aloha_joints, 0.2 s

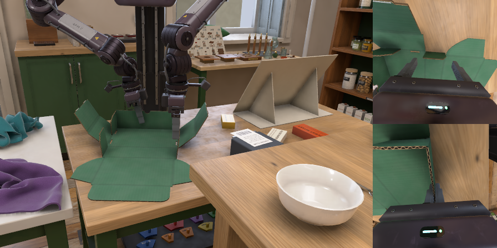R joints 47 25 -98 89 -46 -29 49, 324 5 41, 0 25 -97, -100 0 0, 3. L joints 76 19 -119 65 -54 1 50, 518 142 90, 0 0 -100, 100 -1 0, 90. Torso joints 899. Base. Camera 1432 162 484, -92 1 -38, 0 100 3
[1.327, 0.326, -2.075, 1.138, -0.947, 0.017, 0.869, 0.82, 0.819, 0.429, -1.712, 1.553, -0.804, -0.515, 0.860, 0.02, 0.899, 0.000, 0.000, 0.000]

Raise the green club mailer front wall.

[1.327, 0.325, -2.075, 1.135, -0.948, 0.018, 0.869, 0.82, 0.811, 0.429, -1.717, 1.533, -0.787, -0.504, 0.847, 0.00, 0.899, 0.000, 0.000, 0.000]
